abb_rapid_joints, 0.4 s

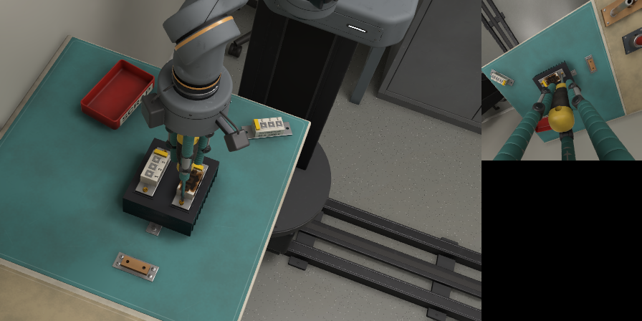R joints -1 14 24 100 -18 66 43, 567 -77 1041, -1 0 -100, 96 27 -1, 28. Torso joints 813. Base. Camera 1113 77 1915, -55 -7 -83, -33 93 14
MoveAbsJ [-1.1,14.0,24.0,100.0,-18.0,66.3,43.0], vmax, fine, tool0;
g_MoveTo 28.3;
Set_torso [812.9];
Set_base [0.0,0.0,0.0];

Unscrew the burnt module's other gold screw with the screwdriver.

MoveAbsJ [-8.5,23.8,25.0,98.3,-18.7,67.3,89.8], vmax, fine, tool0;
g_MoveTo 19.7;
Set_base [0.0,-0.1,0.0];
